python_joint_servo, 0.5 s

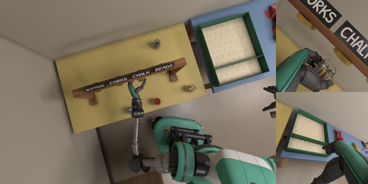R joints 86 63 -42 126 -106 104 -128, 445 -220 353, 0 0 -100, 100 0 0, 96, tips 15 -12 123, 21 106 124, 4 106 125, -13 107 122, -28 104 102. L joints -26 38 42 126 34 -27 102, 485 480 250, 90 -41 -17, -41 -91 -1, 49, tips 15 -14 125, 20 -78 126, 4 -79 126, -13 -78 122, -28 -74 109. Torso joints 217. Base. Camera 327 463 1247, 7 2 -100, 14 -99 -1
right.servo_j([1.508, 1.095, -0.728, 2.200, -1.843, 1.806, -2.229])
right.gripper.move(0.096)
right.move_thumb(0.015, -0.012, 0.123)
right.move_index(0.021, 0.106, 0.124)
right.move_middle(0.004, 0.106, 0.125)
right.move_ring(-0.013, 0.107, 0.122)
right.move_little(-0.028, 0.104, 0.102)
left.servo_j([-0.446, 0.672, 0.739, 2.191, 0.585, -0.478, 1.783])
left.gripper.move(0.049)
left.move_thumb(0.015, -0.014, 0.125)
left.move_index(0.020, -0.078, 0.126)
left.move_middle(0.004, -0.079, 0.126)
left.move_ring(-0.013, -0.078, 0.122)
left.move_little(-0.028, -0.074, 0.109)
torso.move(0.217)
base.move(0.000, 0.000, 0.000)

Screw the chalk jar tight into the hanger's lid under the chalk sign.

right.servo_j([1.509, 1.095, -0.728, 2.201, -1.843, 1.807, -2.228])
left.servo_j([-0.324, 0.641, 0.747, 2.286, 0.450, -0.719, 1.855])
left.gripper.move(0.034)
left.move_thumb(0.016, -0.041, 0.119)
left.move_index(0.020, -0.063, 0.123)
left.move_middle(0.004, -0.070, 0.124)
left.move_ring(-0.012, -0.073, 0.121)
